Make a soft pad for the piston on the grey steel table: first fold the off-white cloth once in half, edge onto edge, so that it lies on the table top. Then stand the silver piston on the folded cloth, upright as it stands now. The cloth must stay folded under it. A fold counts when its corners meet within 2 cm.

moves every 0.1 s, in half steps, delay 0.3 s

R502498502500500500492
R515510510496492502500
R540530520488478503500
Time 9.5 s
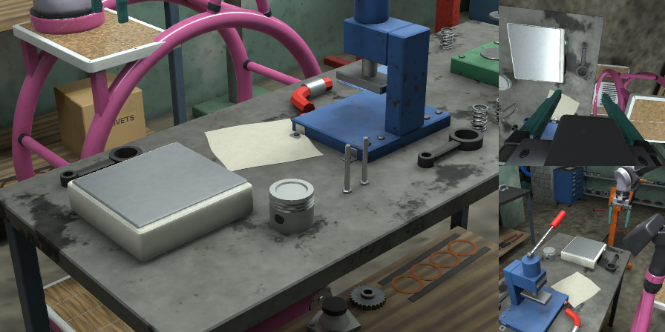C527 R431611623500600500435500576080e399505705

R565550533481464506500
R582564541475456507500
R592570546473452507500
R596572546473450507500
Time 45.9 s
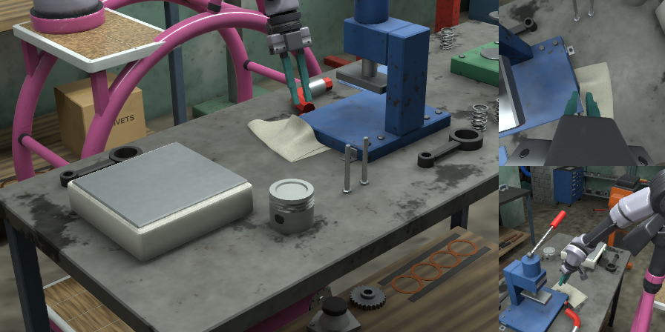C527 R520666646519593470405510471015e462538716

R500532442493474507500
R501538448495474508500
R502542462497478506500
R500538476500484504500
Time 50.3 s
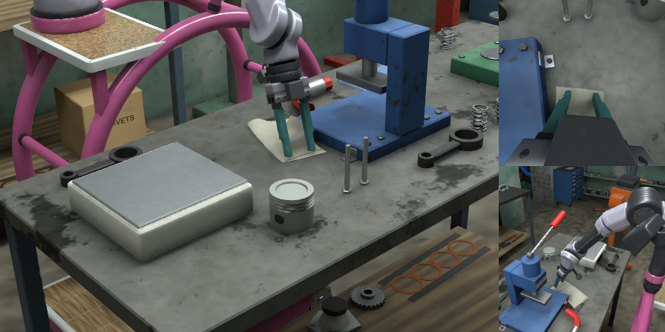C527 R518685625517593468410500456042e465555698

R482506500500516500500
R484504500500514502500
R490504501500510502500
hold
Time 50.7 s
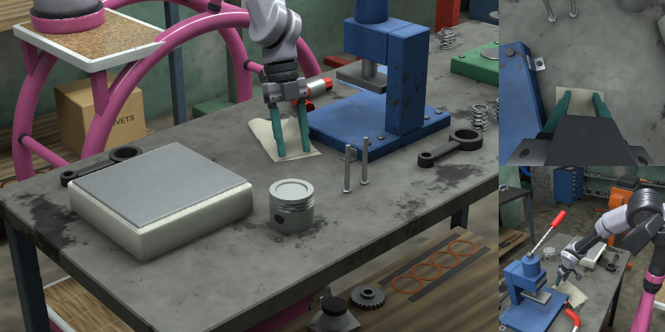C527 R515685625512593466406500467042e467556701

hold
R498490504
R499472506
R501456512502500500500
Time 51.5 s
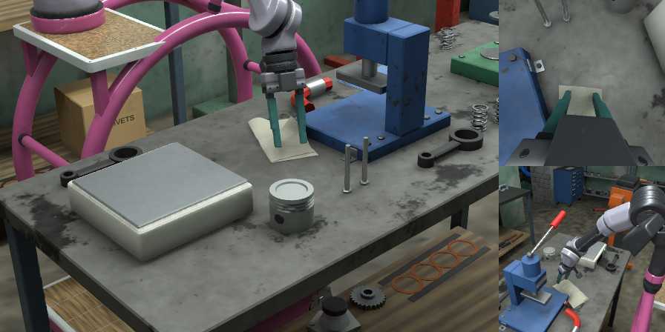C527 R513679626510594466404500472042e467553704

R478478594516492506500
R478484596517494506500
R479486588517494506500
R482488573514494505500
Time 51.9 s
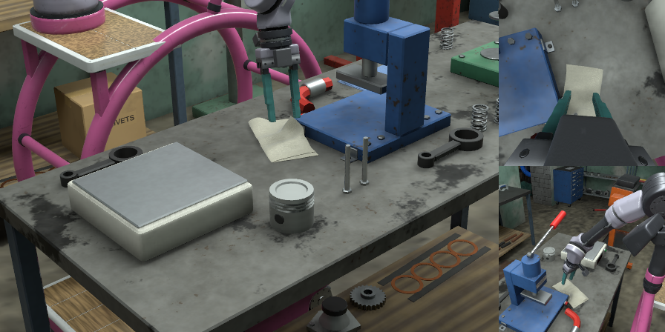C527 R510672641509596474406500467042e463542709

R486490555512496505500
R493494531
R497496512
hold
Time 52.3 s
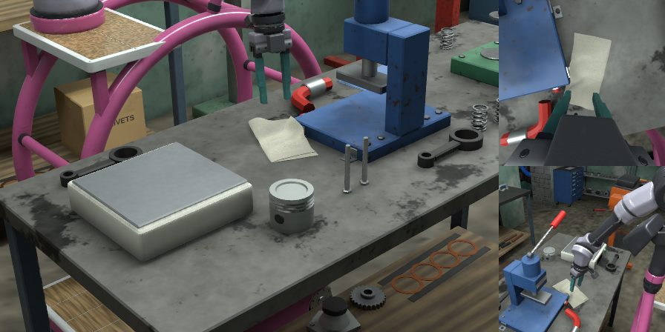C527 R506669658506599485407500463042e458534714

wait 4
R500500500
hold
hold
hold
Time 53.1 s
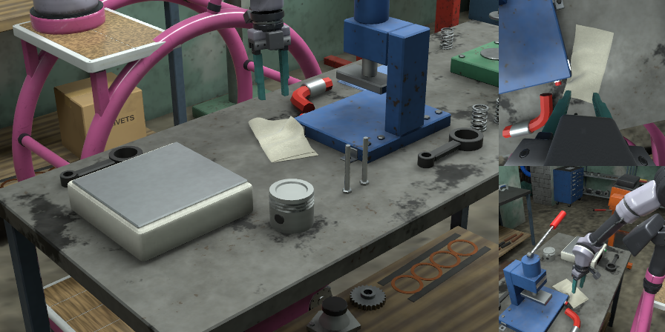C527 R506669660505599487407500463042e457533714

R493494475498496498538
R482492444494492495500
R473488415493488493500
R470488404491486493500
R466486396491486493500
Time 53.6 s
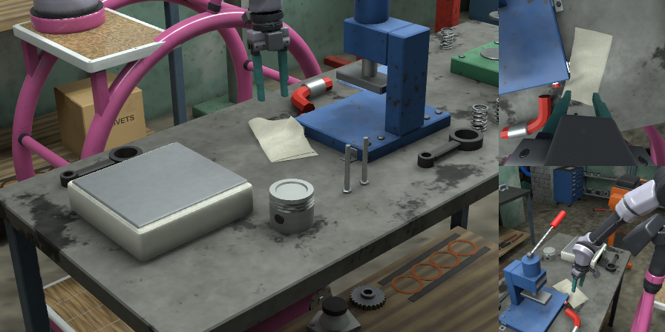C527 R505669656506599486408500461042e457533713

R466486396491486493500
R465486394489486493500
R469486392489486493500
R477488391489486493500
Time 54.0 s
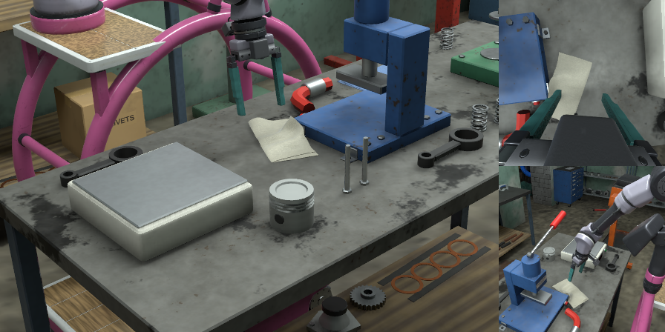C527 R498666636512597481412502452080e449533701

R489488388489484491500
R507492390489484491500e471538435
R523496392489484493500
R541498398489484493500
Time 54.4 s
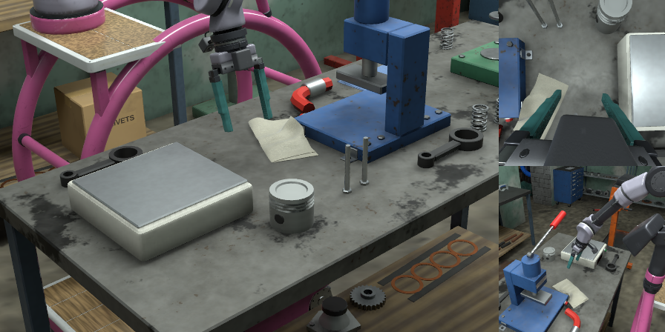C527 R493664613520595475418502443080e440535686

R545498396489486491500
R549500398489486491500
R550500401489486493500
R550500405491486493500
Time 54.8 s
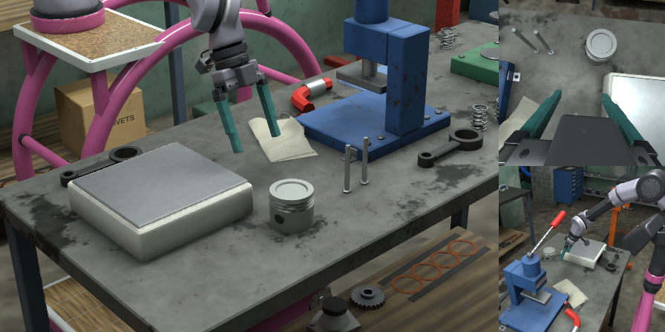C527 R498664590528592471425502434080e435545673

R547500412491486493500
R536500425491490493500
R530498447493492493500
R517498472
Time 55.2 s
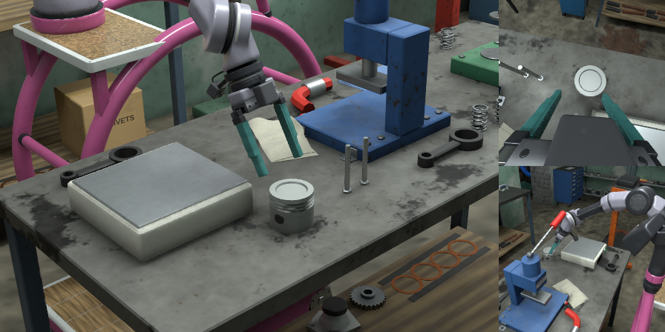C527 R509664569535588469433501426080e435563661

hold
hold
hold
R500496502
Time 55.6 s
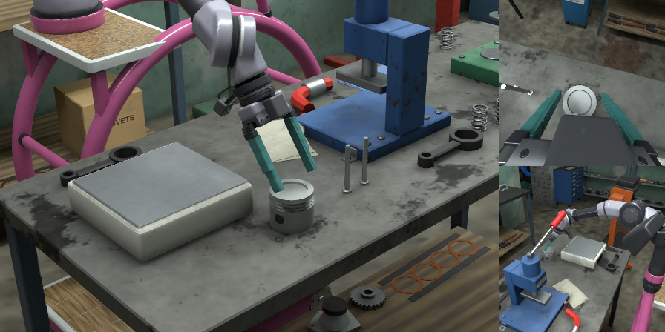C527 R514665559540586468436500423080e436580656

hold
R499502506
R497514512
R495524512
R497532508
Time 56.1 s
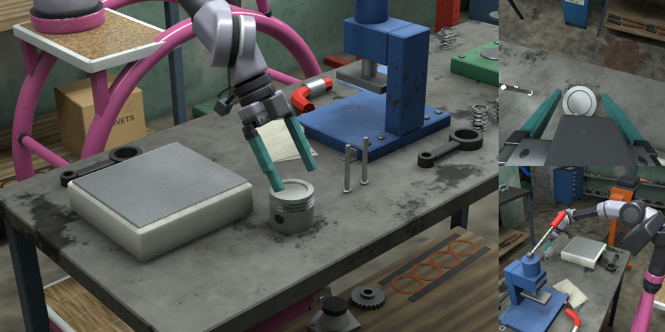C527 R514665559540586467436500423080e436580656

R500538504
R500540504
R500538502
R500534502
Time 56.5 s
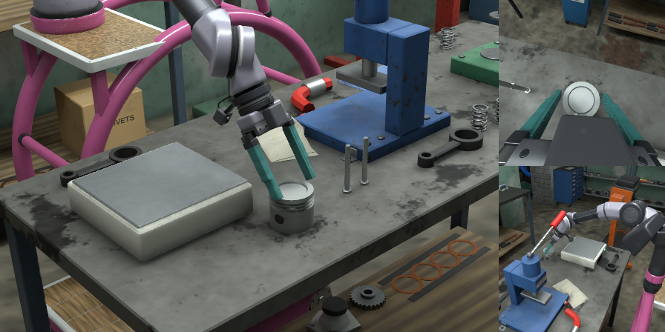C527 R513671560540586467436500423080e435580656

R500522502
hold
R500498502
R500498502500500500460
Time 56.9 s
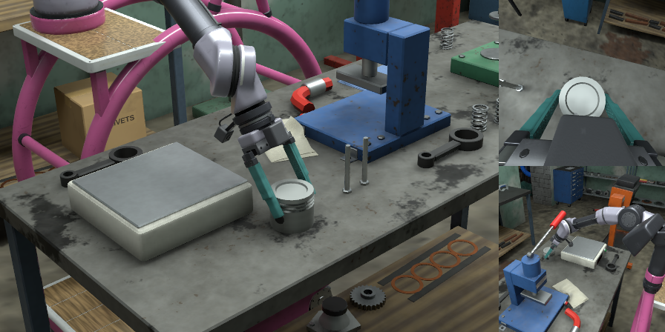C527 R513679560540586467436500423080e436586655

R500498502500500500460
R500498502500500500460
R500496502500500500460
R500496502500500500490
R500496504500500500490
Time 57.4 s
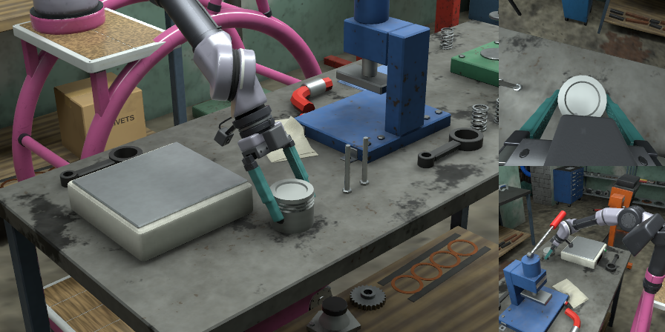C527 R513680560540586467436500423075e436587654

R500496504498500500490
hold
hold
hold
R500496502500500500500
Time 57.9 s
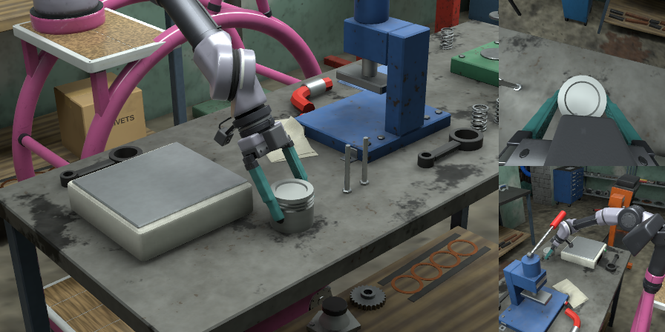C527 R513680560540586467436500423075e436587654

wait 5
R500494502
hold
hold
R500466502500498500500
R499440508
R498432538500496500500
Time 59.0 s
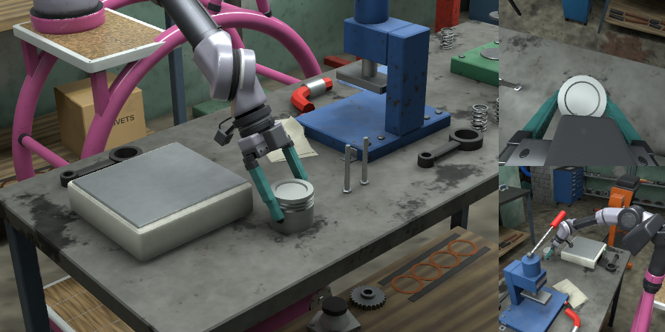C527 R513680561540586467436500423075e436586654

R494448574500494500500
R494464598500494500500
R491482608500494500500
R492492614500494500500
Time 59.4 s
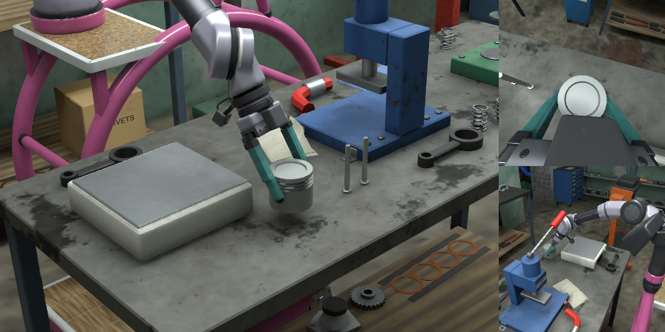C527 R513670565541586468438500422075e435578656

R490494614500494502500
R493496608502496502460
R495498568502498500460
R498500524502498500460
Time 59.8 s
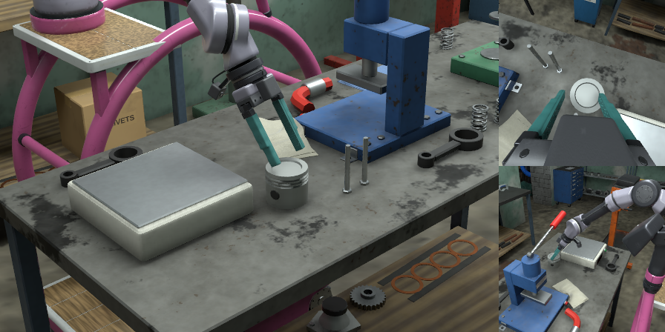C527 R511666587542585469441500419065e431556663

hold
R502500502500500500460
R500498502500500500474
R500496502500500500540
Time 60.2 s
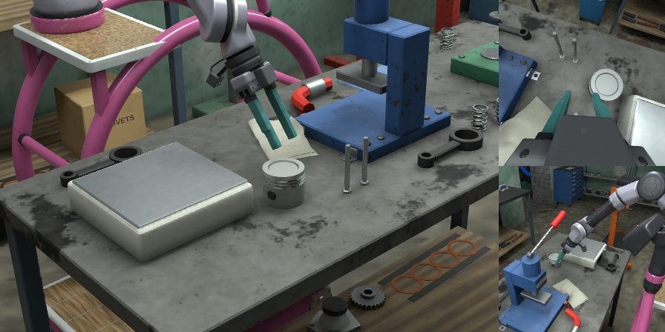C527 R510666598542586471443500418028e431547668

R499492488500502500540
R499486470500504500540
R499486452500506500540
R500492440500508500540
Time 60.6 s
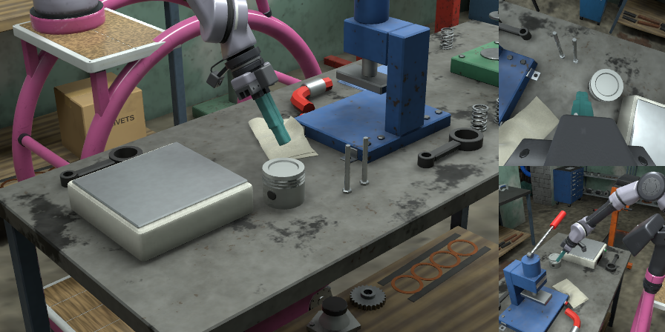C527 R510666598542586471443500418000e431548668

R500498440498508500540
R499500450498508500500
R499498472
R499496488
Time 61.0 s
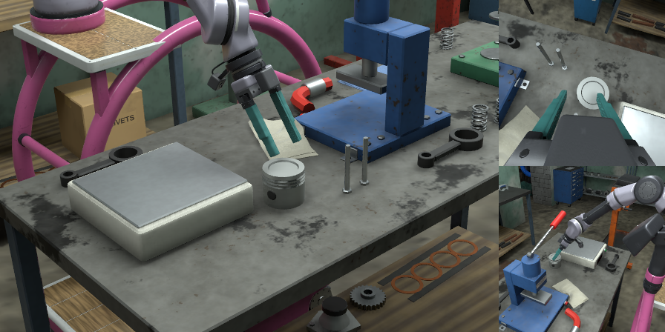C527 R510665587541586469439500421073e431551666

hold
hold
R500498504
hold
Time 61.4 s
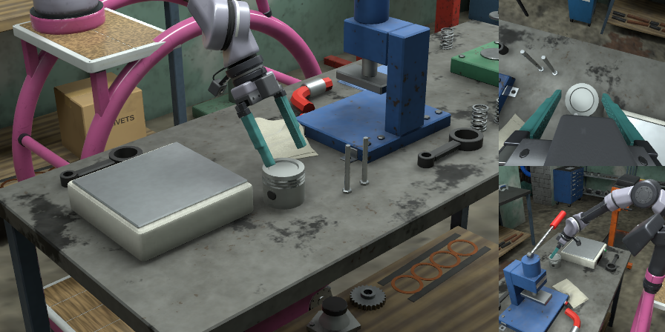C527 R510665581540586467437500423080e433556664

hold
R500498504
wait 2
R500500502
R500508502
R498518502
R498528502
R498534502
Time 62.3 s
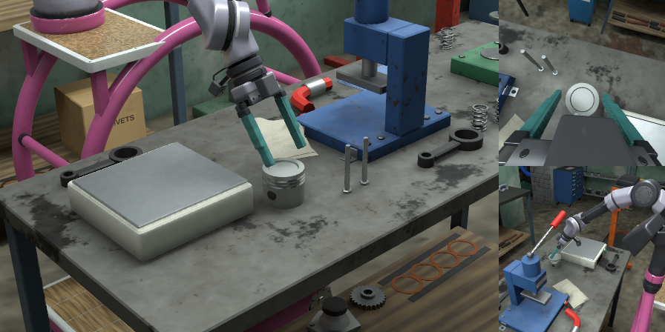C527 R510665582540586467437500423080e433556664

R500538502
R500540502
R500536502
R500530502
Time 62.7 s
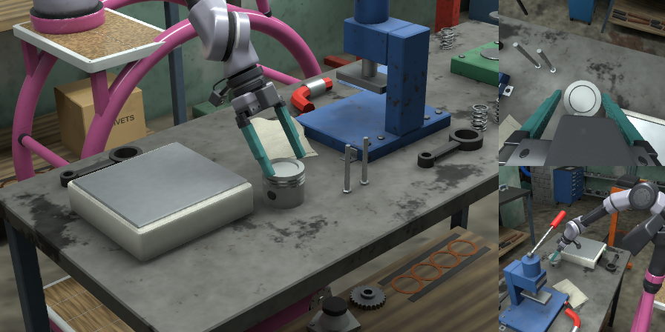C527 R510671582540586467437500423080e433559663

R500516502
hold
hold
R500498502500502500460
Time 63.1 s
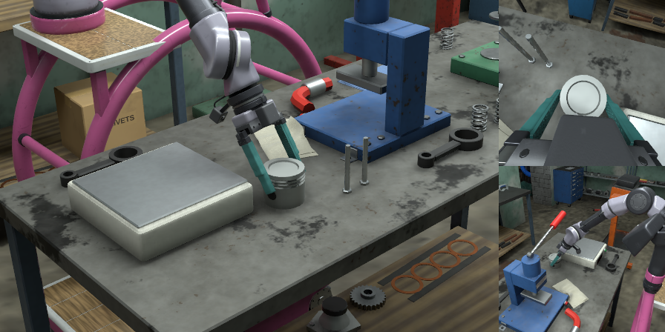C527 R510679582540586467437500423080e434565660

R500498502500502500460
R500496502500500500460
hold
R500496502500500500490
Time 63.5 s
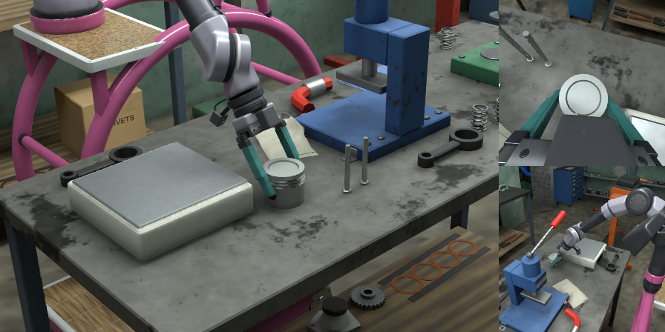C527 R510680582540586467436500423080e434565660

R500496502500500500490
R500496504500500500490
hold
hold
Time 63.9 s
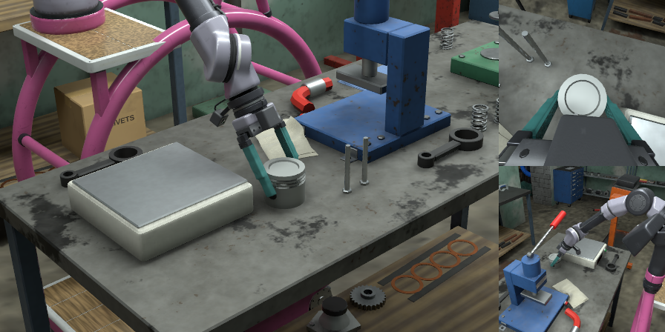C527 R510680582539586467436500423075e435565661

R500496502
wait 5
R500496500
hold
hold
hold
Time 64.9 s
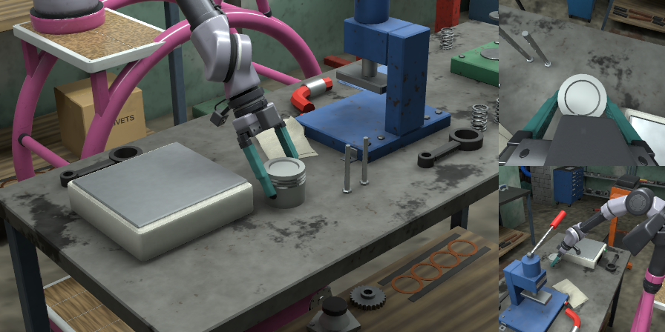C527 R510680582539586467436500423075e435565661

R499478506500498500500
R499460512
R497448526500496500500
R498450542500496500500
R495462564500494500500
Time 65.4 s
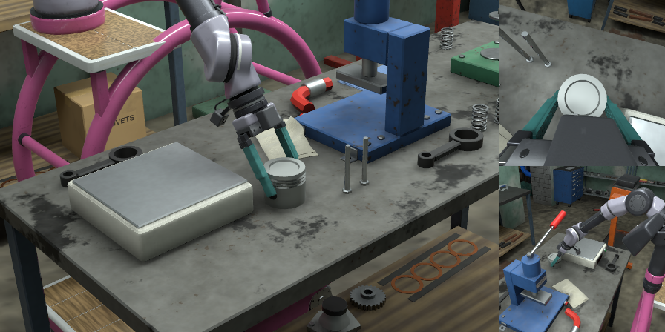C527 R510679582540586467437500423075e434565661

R496478582500494498500
R493488592500494500500
R492490594500494500500
R492488594500494500500
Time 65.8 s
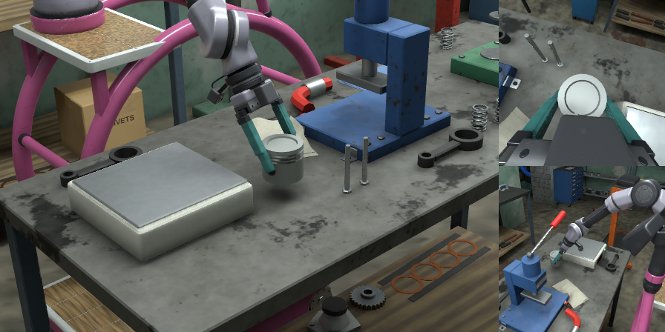C527 R509670590541586469439500421075e432554665

R491490592500494500500
R492490594500494500500
R492490594500494500500
R492488594500494500500
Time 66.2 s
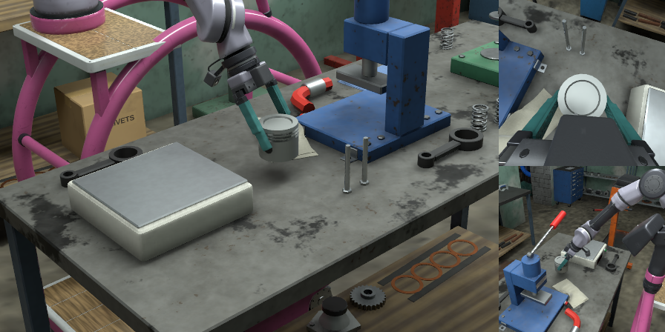C527 R508669608542586470442500418075e431543672

R493490592500494500500
R495492590500494500500
R495494584500494500500
R500498576
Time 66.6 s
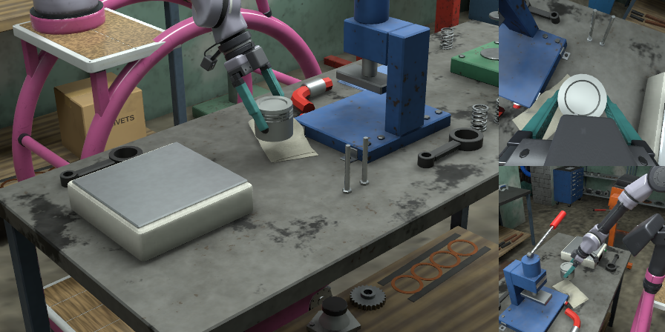C527 R506667627544585472446500416075e431535680

R501504566502496500500
R503504553
R502504536500498500500
R502500522
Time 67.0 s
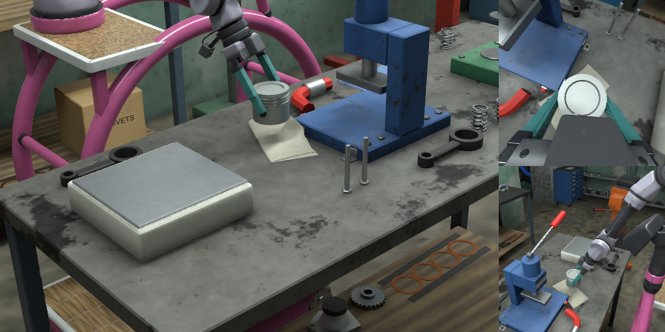C527 R505667645545585473449500414075e433529687

hold
hold
hold
hold
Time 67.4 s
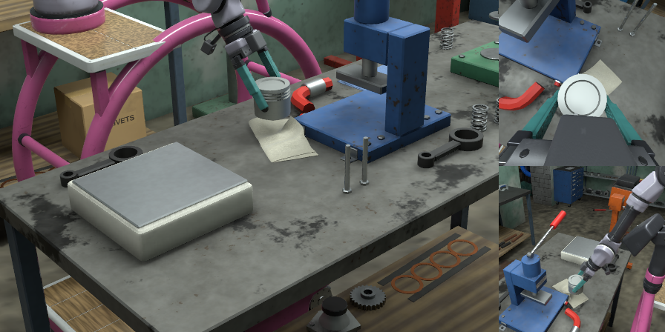C527 R506668653545586474451500413075e435528691

hold
R502498500
hold
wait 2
R498500502
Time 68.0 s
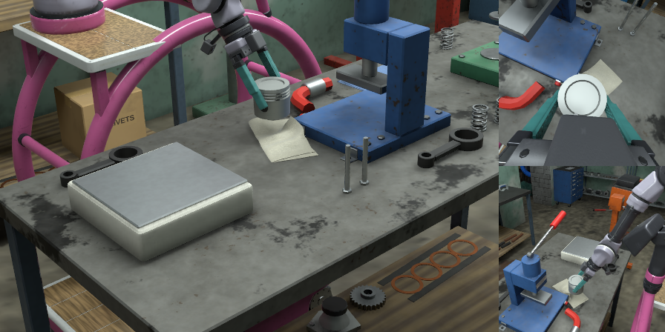C527 R506668653545586474450500413075e436528691

R498504502
R498506502
R498506502
R500508502
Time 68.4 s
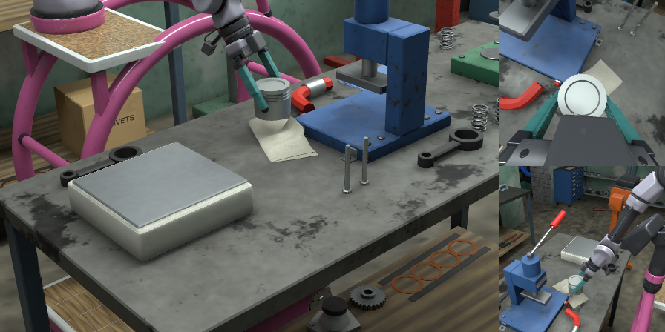C527 R506669653545586474450500413075e436529690

R500510502
R500508502
R498508502
R500508502
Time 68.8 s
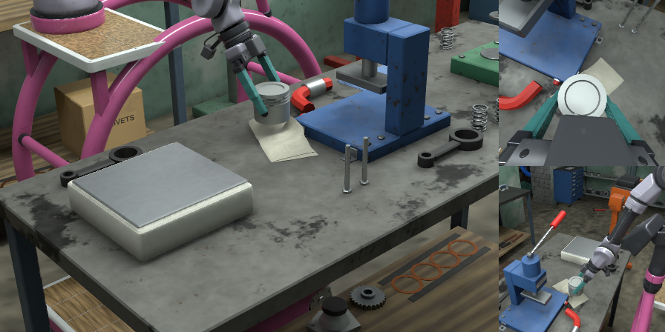C527 R506671653545586474450500413075e436530689

R500508502
R500506502
R500508504
R500508502
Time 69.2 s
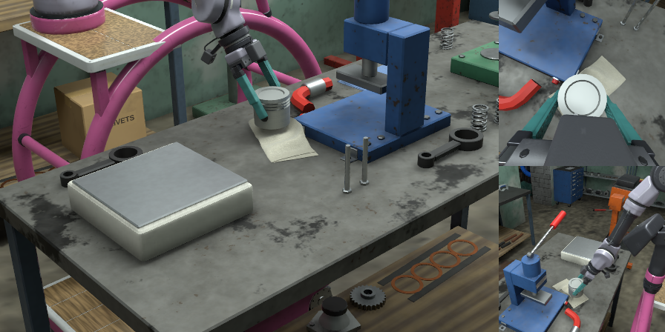C527 R506674653545586474450500413075e437532688

R500508502
R500508502
R500508502
R500508502
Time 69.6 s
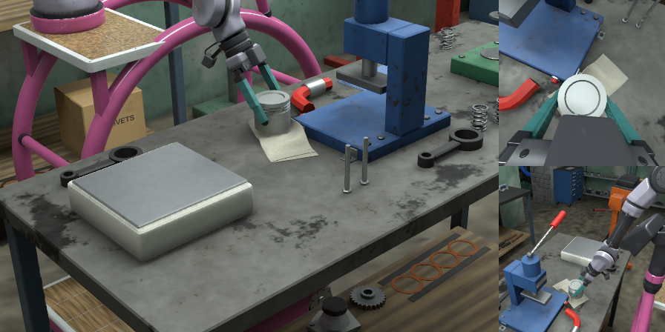C527 R506676653545586475450500413075e439534687

R498508502
R500506502
hold
R500502502
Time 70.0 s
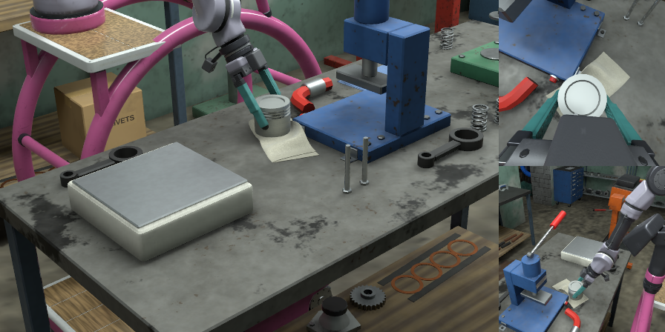C527 R506678653545585474450500413075e440535686

hold
hold
hold
R500496502500500500500
hold
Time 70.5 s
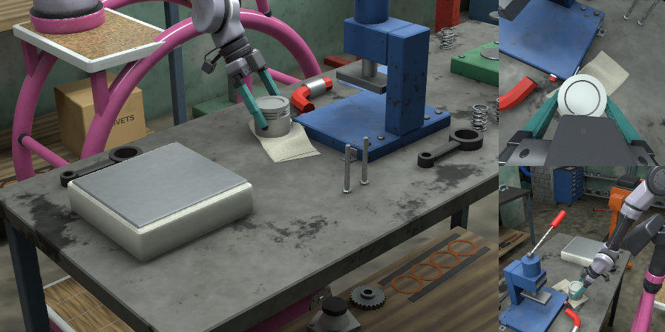C527 R506679653545585474450500413075e440536685

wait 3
R500500500500500500510
hold
R500498502
hold
R500496504
R491484507
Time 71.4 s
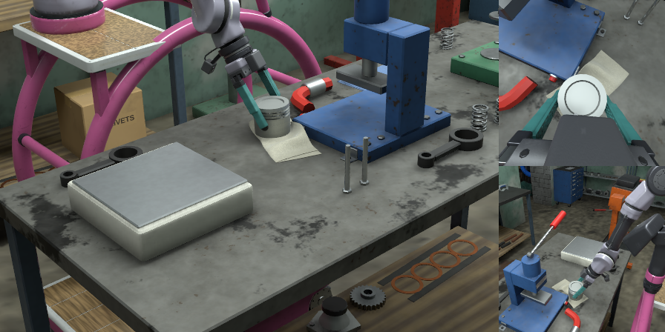C527 R506679653545585474450500413075e439536685

R483466512500500502500
R472446517
R466430523
R466420521
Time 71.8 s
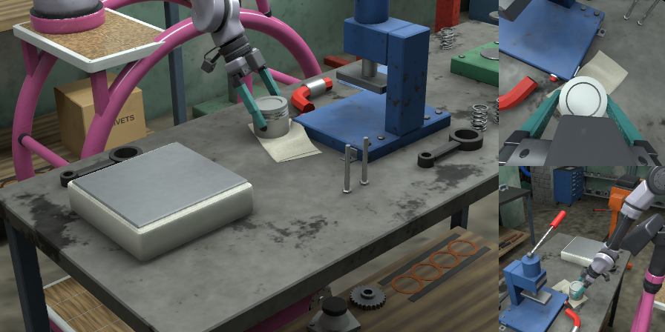C527 R505677653545585474450500413080e439535686

R474416517
R483424510
R489440507
R496466504
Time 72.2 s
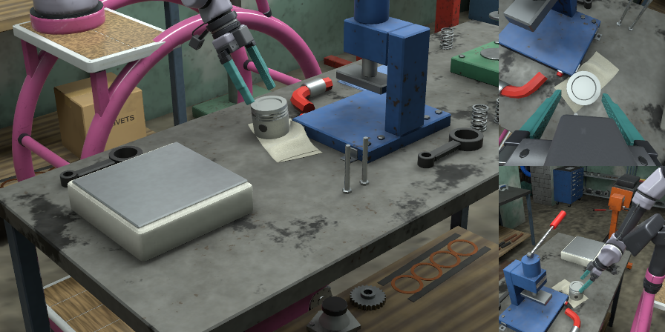C527 R499664657545586474450500413080e430523693

R500486502
hold
hold
hold
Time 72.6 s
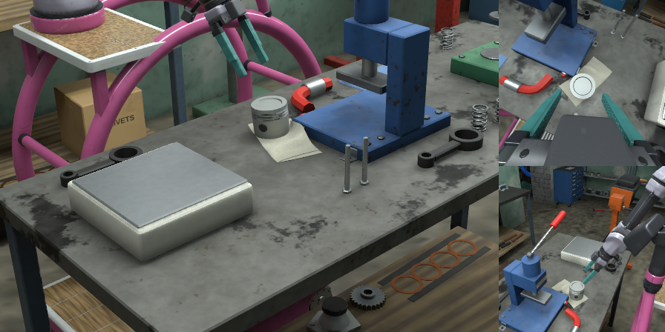C527 R496652659545586474450500413080e423515700

hold
hold
hold
hold
